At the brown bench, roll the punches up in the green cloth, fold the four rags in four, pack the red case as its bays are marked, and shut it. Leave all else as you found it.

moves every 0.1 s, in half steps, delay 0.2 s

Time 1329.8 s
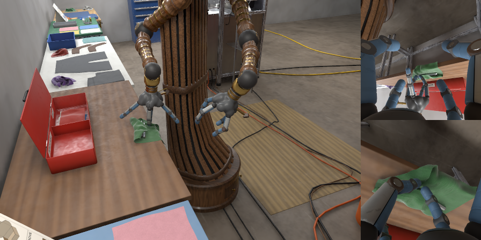C531 R453678552486599500501500400004t500488679i645500658m500512679r354500658e444583652 L528666526445582515537540416119t500570679i570500679m500431679r431500679e588592617

Rt500496500m500503500
R500498504t500499500m500501500
R500498506t500494500m500505500
R499498508t500499500m500501500
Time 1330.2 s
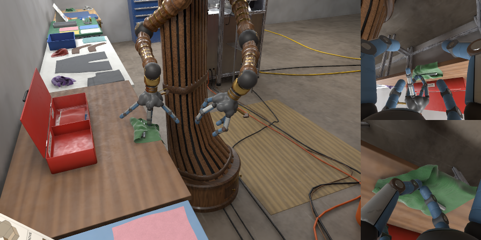C531 R453678552486599500501500400003t500489679i646500657m500511679r354500658e444583652 L528666526445582515537540416119t500570679i570500679m500431679r431500679e588592617

Rt500494500m500506500e494494498
R500498506t500499500m500502500e488488493
R500498506t500494500m500507500e487488495
R500498506t500498500m500501500e493492497
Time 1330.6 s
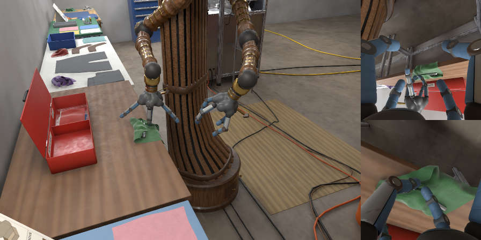C531 R453678553486599500501500400011t500485679i646500657m500515679r354500658e443582653 L528666526445582515537540416119t500570679i570500679m500431679r431500679e588592617

R502498507t500494500m500506500
R502498507t500497500m500502500
R500500506t500494500m500507500
R500498506t500497500m500503500
